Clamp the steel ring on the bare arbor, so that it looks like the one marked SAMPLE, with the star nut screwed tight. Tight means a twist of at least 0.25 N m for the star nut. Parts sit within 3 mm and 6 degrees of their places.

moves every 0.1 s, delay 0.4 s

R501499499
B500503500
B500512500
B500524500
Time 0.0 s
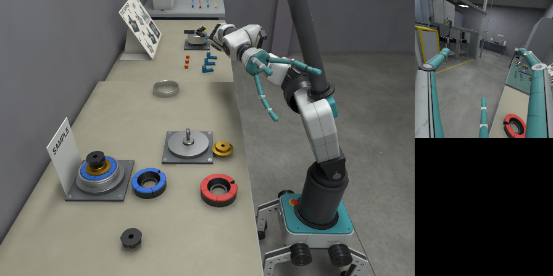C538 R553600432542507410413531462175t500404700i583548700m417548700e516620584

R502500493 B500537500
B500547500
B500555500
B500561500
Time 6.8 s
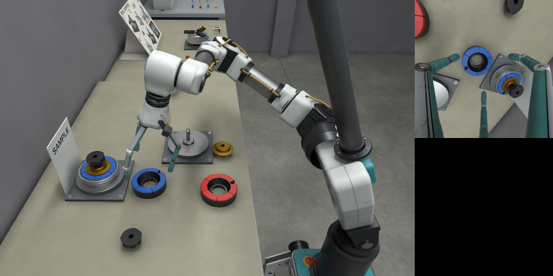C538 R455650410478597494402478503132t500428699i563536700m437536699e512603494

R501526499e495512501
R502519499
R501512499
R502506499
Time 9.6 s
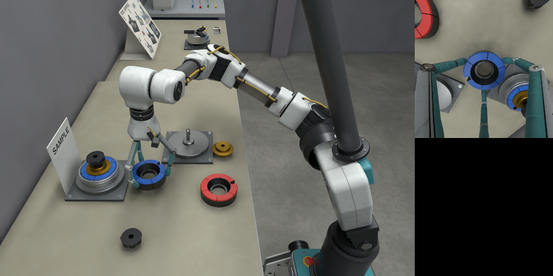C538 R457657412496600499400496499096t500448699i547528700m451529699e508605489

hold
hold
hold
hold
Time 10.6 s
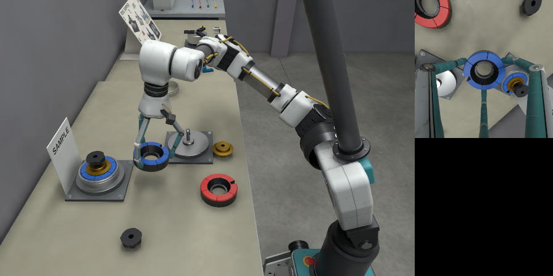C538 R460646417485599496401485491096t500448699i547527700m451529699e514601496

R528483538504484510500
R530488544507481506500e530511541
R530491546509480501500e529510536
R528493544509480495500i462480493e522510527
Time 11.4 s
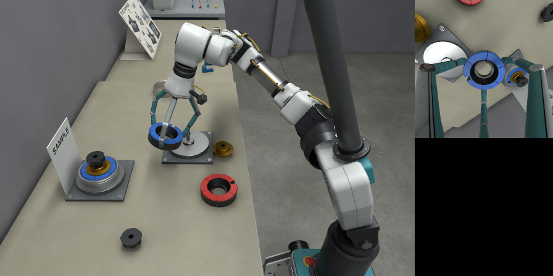C538 R470640435471596496411472465096t500447699i547527700m451528699e527604515

R514502525502488485500e505504506
R510503516501492489500e502507505
R506502509501495493500e501507504
R504499503e500504502
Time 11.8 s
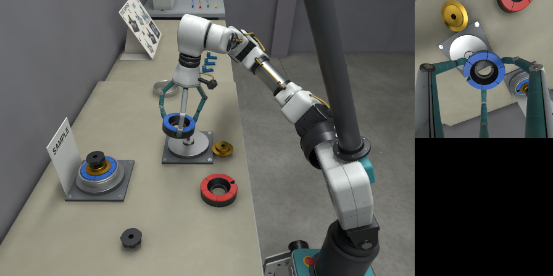C538 R478640449485599499418487444096t500447699i547527700m451528699e533605520

Re500502501
hold
hold
R501496498
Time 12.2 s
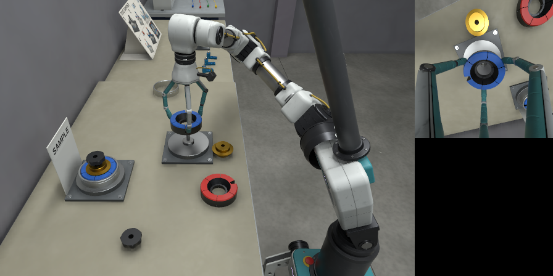C538 R482642456498600500423499436096t500447699i547528700m451528699e535607522

hold
hold
hold
hold
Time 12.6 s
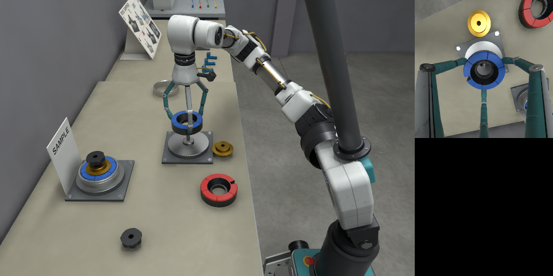C538 R483643456500600500424500435096t500448699i547528700m451529699e535607522

R502493499
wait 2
R503498499
R503504499
R504510500
R503514500500499500500
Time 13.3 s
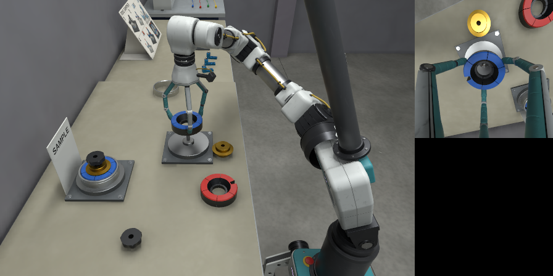C538 R483643456500600500424500435096t500448699i547528700m451529699e534607522

R502515499
R502515499
R502514499e502508505
R502512499e503507505
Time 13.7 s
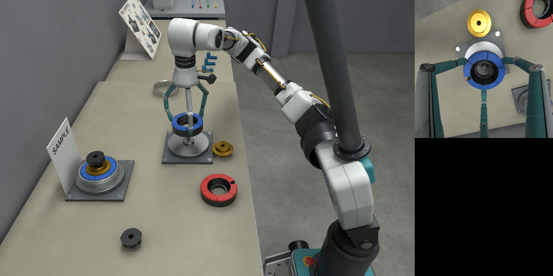C538 R483646457500600500424500435096t500448699i547528700m451529699e535608523

R502509499
R502507498
R502506498
R501505499
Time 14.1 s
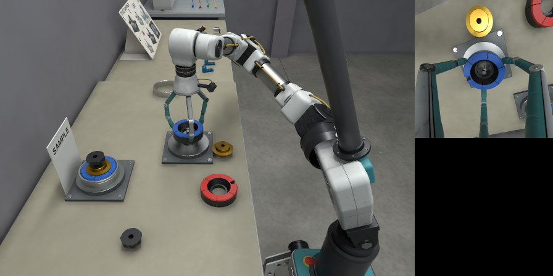C538 R484652457501600500425501434096t500448699i547528700m451529699e535611525

R501503499
R501501499
R502500499t500528497i464478493m538478493
R502499498
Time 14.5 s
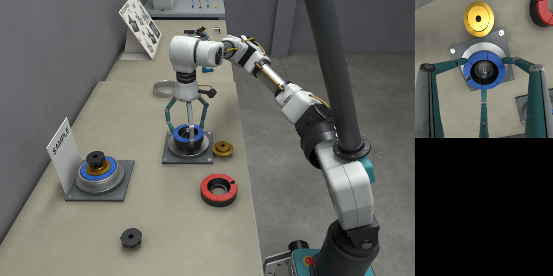C538 R484657457501600500425501434096t500448699i547528700m451528699e536613526

hold
hold
hold
R502500499t500514499i481489498m520489498
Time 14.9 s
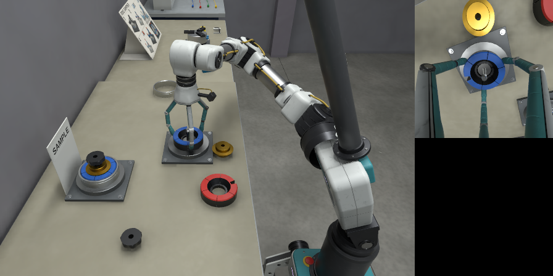C538 R484660457500600500425501434096t500448699i547528700m451529699e536614526

Rt500501500i500500501m500500501
R502499499500500500500t500499500i501500500m499500500
R501498499t500498500i501500500m499500500
R501494499t500498500i502500500m499500500
R501486499t500498500i502501500m499501500
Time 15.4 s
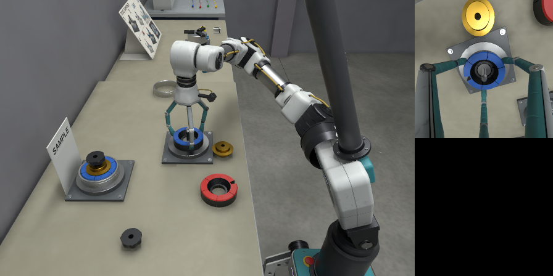C538 R484660457500600500425500434096t500447699i547528700m451529699e536615527

R501472499t500491500i507504500m493504500
R501459501500500501500t500486501i511506500m489506500
R499453508501500504500t500483501i514508500m487508500e507484498
R498455517501500508500t500486500i512507500m488507500
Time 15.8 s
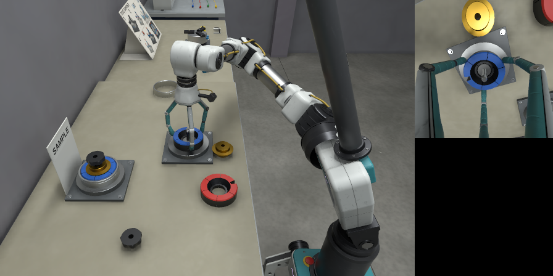C538 R484660457500600500425500434101t500445699i549529700m448530700e536615527

R495466530502500513500i508504499m494503499
R492479541503499516500m499500500
R488490553505499518500t500499500
R486496559507499518500
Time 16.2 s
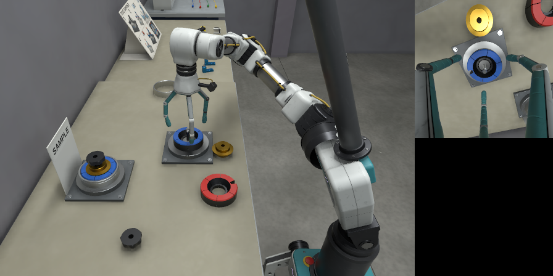C538 R483650457499600500425499434130t500430700i561535700m437537700e536611525

R484498563508500516500
R483499564508500512500e529523520
R481499564508500507500e523518515
R481498565507500503500e516513510
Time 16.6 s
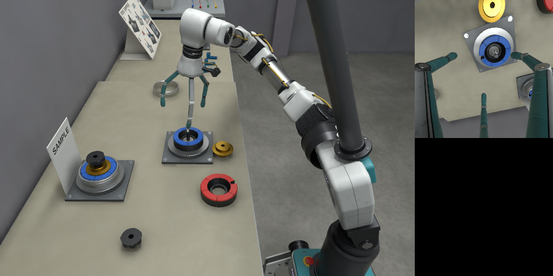C538 R480641470483598502426489433145t500421699i569539699m432539700e544612531

R480498565506500501500
R481498565506500500500
R480499565506500500500
R480500565506500500500
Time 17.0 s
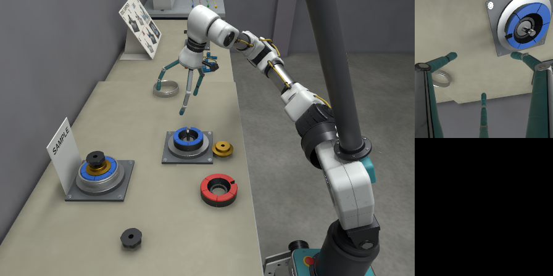C538 R473641489469595509428483432145t500421699i569539699m432539700e553619538

R480501565505501500500
R481505565505501500500e501506502
R481510564505500500500e501506502
R482515561505500500500e501505502
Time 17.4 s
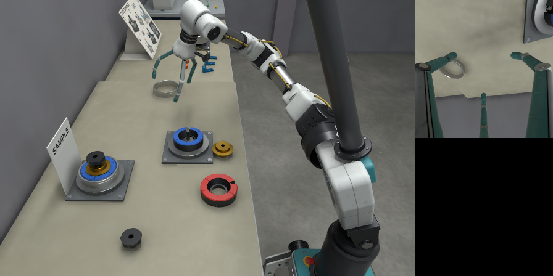C538 R465641514468594515429487431145t500421699i569539699m432539700e556623540

R484516556505500500500
R485515548
R490509535
R494505523
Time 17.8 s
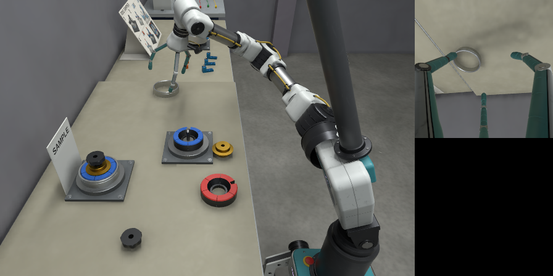C538 R458643536469593520429491430145t500421700i569539699m432539700e557624540

R497501512
hold
hold
hold
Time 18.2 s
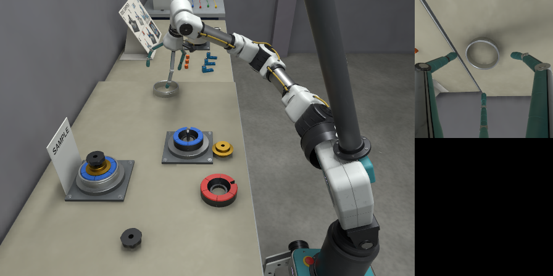C538 R453648554470592523429494430145t500421700i569539699m432539700e556626540

hold
R500498499498500498500
R499499500496500495500
R498500501493500490500
R498502501490500487500
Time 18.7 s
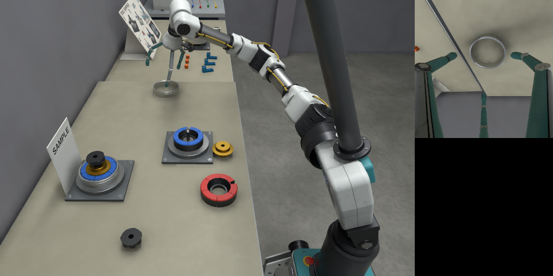C538 R452649557469592524429494430145t500421700i569539699m432539700e556626540

R498506502488500484500
R498512502487500484500
R498519501488500485500
R499524501490500487500
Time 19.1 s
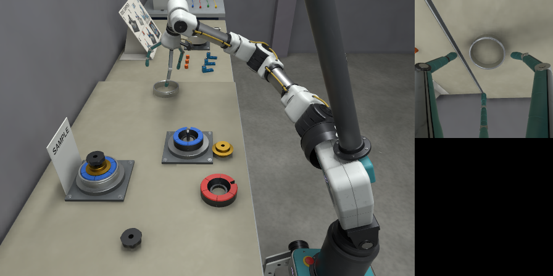C538 R452649557474594520429495430145t500421700i569539699m432539700e552625539

R500527500494500491500
R501528499497500495500
R502526499
R502521499e500509503
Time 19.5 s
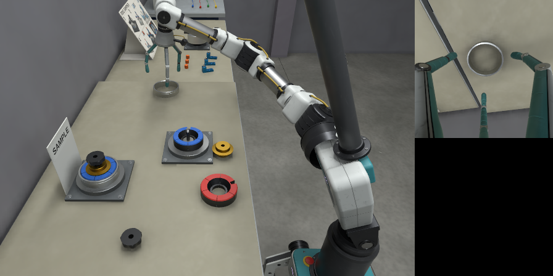C538 R452652557489599508428497431145t500421700i569539699m432539700e540620531

R501515499e500505502
R501509498
R502505499500500500500
hold
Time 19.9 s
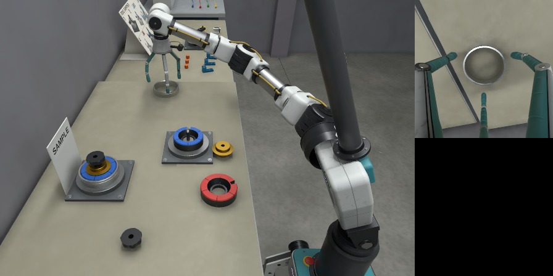C538 R452663557500600500428500431145t500421700i569539699m432539700e536622529

R502498498
hold
hold
Rt500503500i497498500m502499500
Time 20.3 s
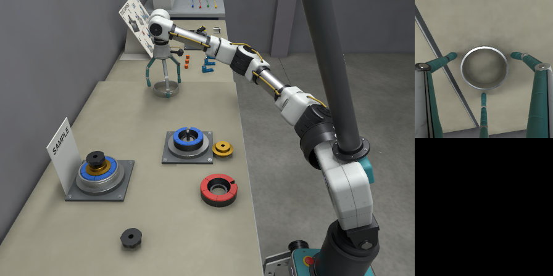C538 R452668557500600500428500431145t500421700i569539699m432539700e537624530

Rt500508500i492496500m506496500
Rt500512500i489494500m510495500
Rt500512500i489494500m510495500
Rt500512500i489494500m510495500
Rt500510500i499499500m510494500
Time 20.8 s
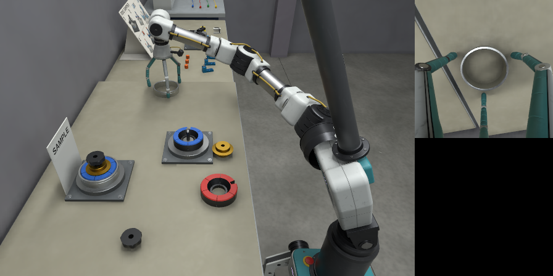C538 R452668557500600500428500431145t500421700i569539699m432539700e537624530

Rt500501500i497498501m500499500
Rt500512500i482489500m513492500
Rt500525498i465479497m528484497
Rt500534497i456474494m540478494
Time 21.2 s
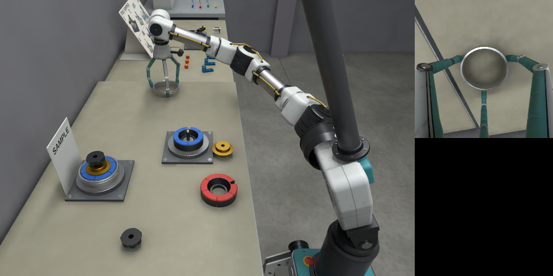C538 R452668557500600500428500431115t500437699i556533699m445532700e537624530

Rt500533497
R501492498i457473493m538479494
R502485497t500530497i459474494m537479494
R503469493502499502500i461474495m536480495
R506456488504497505500t500528498i462474495m535481495
R509450481506496507500i462475495
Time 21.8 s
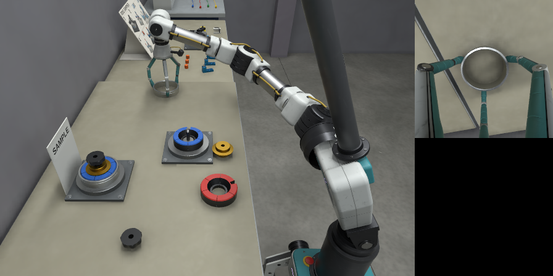C538 R452668557500600500428500431109t500440699i554533699m449530700e537624530

R511454476507495508500t500527498i463475496m534481496
R510462476506495508500
R509471480505496507500m533482496
R506481487
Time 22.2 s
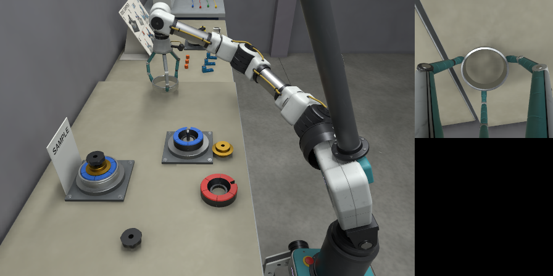C538 R452661556498600501429500430109t500440699i555533699m449530700e538621530

hold
hold
hold
R504493491501498502500
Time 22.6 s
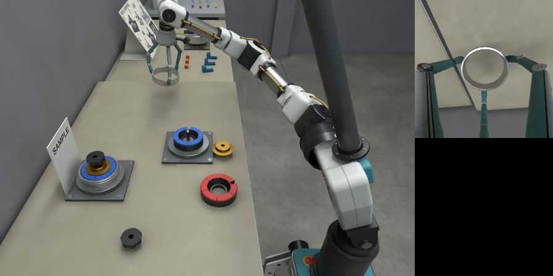C538 R455647549488599509433499426109t500440699i555533699m449530700e544620534

R506489484503496504500e510501505
R510483474505494507500e516502508
R513480466507492509500e520503510
R517483453508489510500e523508512
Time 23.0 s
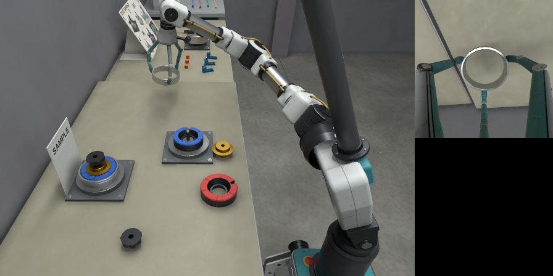C538 R455646548487599509433498425109t500440699i555533699m449530700e545620534

R520488442509486510500e522508511
R523492434507484507500
R524495431505484503500
R523497431502484500500
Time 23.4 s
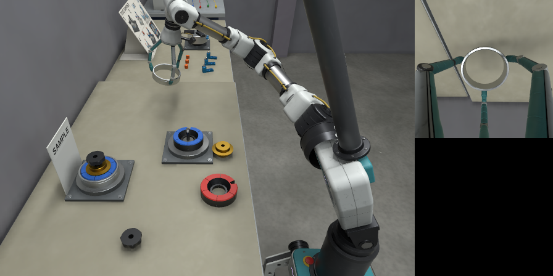C538 R457642542480597513438498422109t500440699i555533699m449531700e550620537

R522497432501483498500
R522497432500483497500e495492496
R522497432500483497500
R522497432500483496500
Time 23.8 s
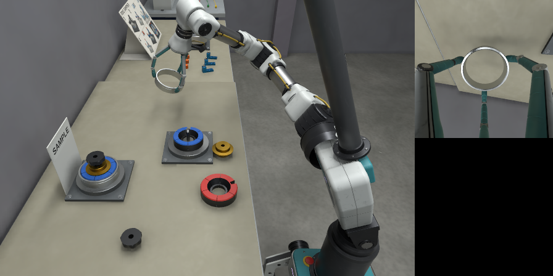C538 R463640520468593518454501411109t500441699i556533699m450531700e556622540

R521497432499483494500i462476495m534482496
R519497433497483489500
R518497435496484485500e471480479
R516497438496484482500e469479476
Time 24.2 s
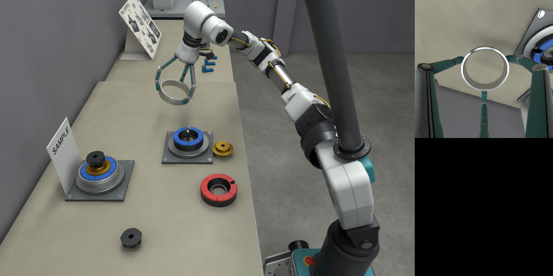C538 R469640500467593513469503405109t500441699i556533699m450531700e555620538

R515499442497485481500e468479473
R513502450497487482500e473481475
R510505460498490485500e479485479
R507505474498494489500e489489487
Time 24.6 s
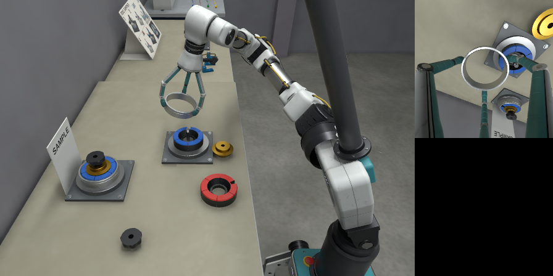C538 R477640475477597505490503401109t500441699i556532699m450531700e547614533

R505504485e493496493
R503503493
R502501497500499499500
hold
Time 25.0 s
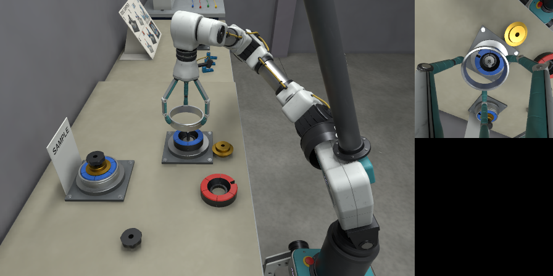C538 R481642460494600501504501400109t500441699i556532699m450531700e538607525

Rt501527498i461477495m533482495
R501497499
hold
hold
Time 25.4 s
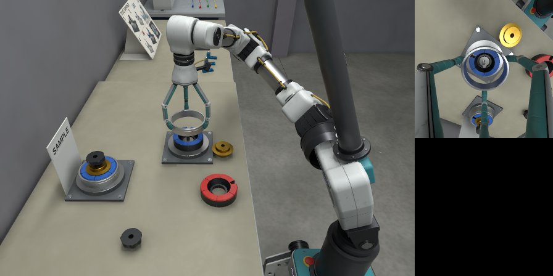C538 R482644457500600500507500400109t500441699i556532699m450531700e536606523

hold
R501503499
R501509500
R500515500
R500518500t501526499i462477496m533482496
R501518499
R502516499
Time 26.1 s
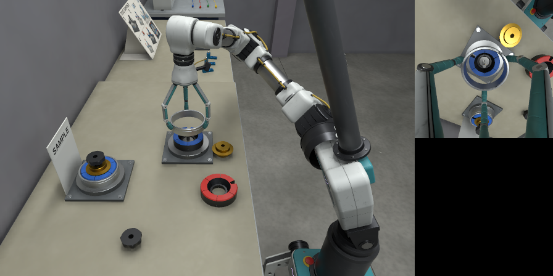C538 R482644457500600500507500400109t500441699i556533699m450531700e536606523

R502514499t501527498i460476495m534482496
R501511498
R501511498
R501510499e501505503
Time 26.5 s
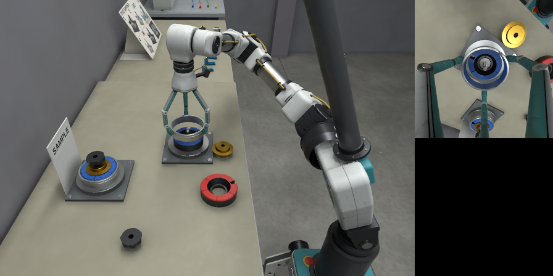C538 R482650457500600500507500400109t500441699i555533699m450531700e536609524

R501510499
R501509499
R501508499t501527498i461477495
R501506499
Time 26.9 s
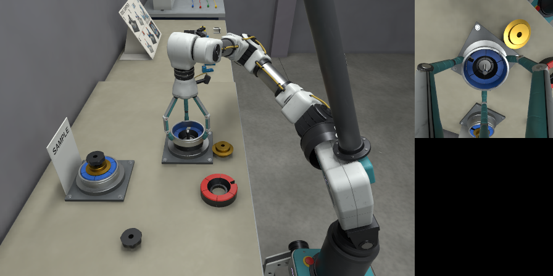C538 R482655457500600500507500400109t500441699i555533699m450531700e536611525

R501504499
R501502499
hold
hold
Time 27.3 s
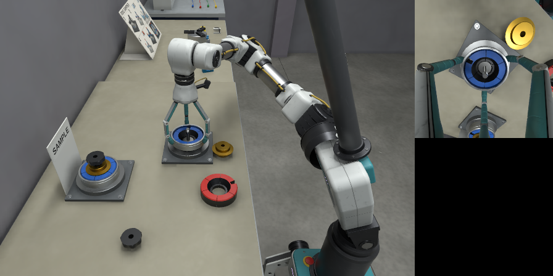C538 R482659457500600500507500400109t500441699i555533699m450531700e536613526

R501500499t501520499i471482498m525487498
Rt500507500i490494500m509496500
Rt500499500i501500500m499500500
R501499499t500499500i501501500m499501500
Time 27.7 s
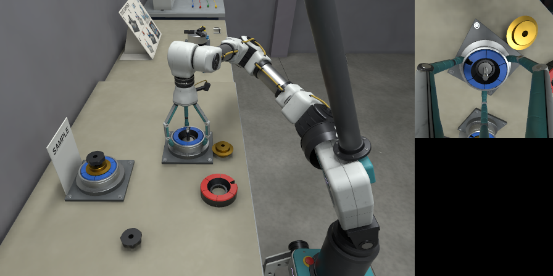C538 R482661457500600500507500400109t500441699i555533699m450531700e536613527

R502494499t500498500i501501500m499501500
R502487499t500498500i501501500m499501500
R502473498t500493500i504502500m495502500
R503463498500500502500t500489500i509504500m490505500
R507460498501498506500t500490500m490504500e508485499
R513463497501496511500i503501500
R521474495502493516500i499499500
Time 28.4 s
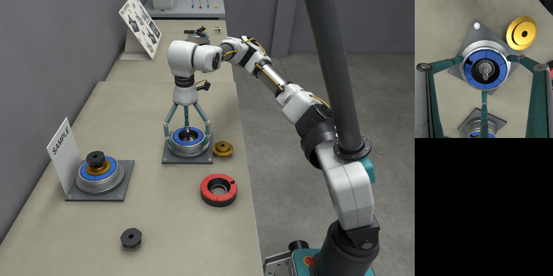C538 R482661457500600500507500400115t500438699i558535699m447532700e536613526

R526485494502491519500
R535493492503488517500
R542497490503485513500i499499500
R547499488504482505500
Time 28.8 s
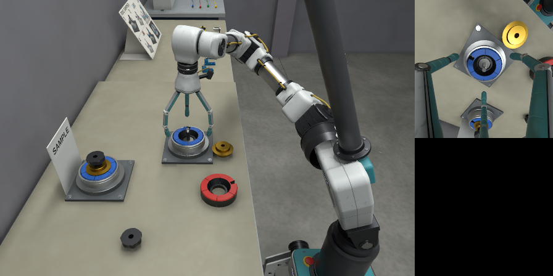C538 R483649457495600500509501400136t500426699i566538699m436537700e538608526

R548500487504480498500e514498506
R544500488503482493500t500500501e510496503
R538500489503484492500
R529500492502488494500
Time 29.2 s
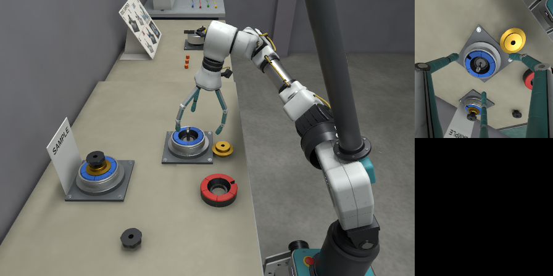C538 R490645455477597501518506402136t500426699i565538699m436537700e546608530

R520500494501492496500
hold
R505499498500498499500
hold
